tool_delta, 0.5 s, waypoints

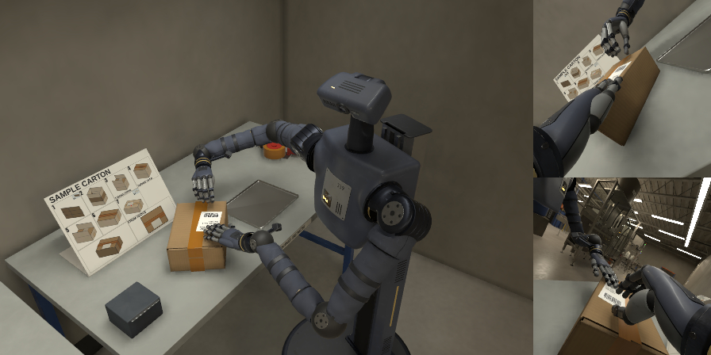R -225 945 1339, 16 77 -62, 3 -63 -77, 21, tips 16 26 124, 22 62 126, 4 62 125, -13 63 122, -28 64 110. L -149 1035 1160, -27 93 25, 68 37 -63, 31, tips 55 -104 74, 27 -145 95, 4 -155 100, -18 -146 96, -40 -123 85. Base. Camera 1088, -1 54 84, 100 2 0

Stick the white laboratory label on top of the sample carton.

R510430481500500500479t499513500i499489500m500490500r500488500l500489499 L502501505497500500495t500500500i501504505m501506507r500503504 B500500500
